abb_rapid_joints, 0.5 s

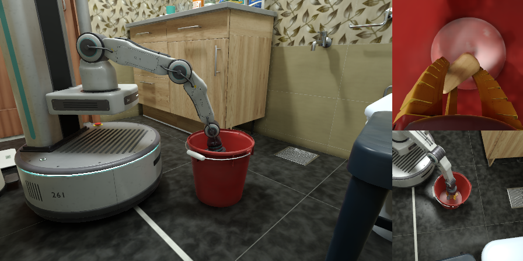R joints 0 99 60 11 -125, 556 2 64, 17 0 -99, -80 -58 -14, 50. Torso joints 30. Camera 503 -894 601, -6 94 -32, 100 6 -1
MoveAbsJ [-0.2,99.0,60.3,10.7,-125.3], vmax, fine, tool0;
g_MoveTo 49.8;
Set_torso [30.0];

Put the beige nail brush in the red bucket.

MoveAbsJ [-0.3,111.9,37.9,21.8,-125.2], vmax, fine, tool0;
g_MoveTo 40.0;
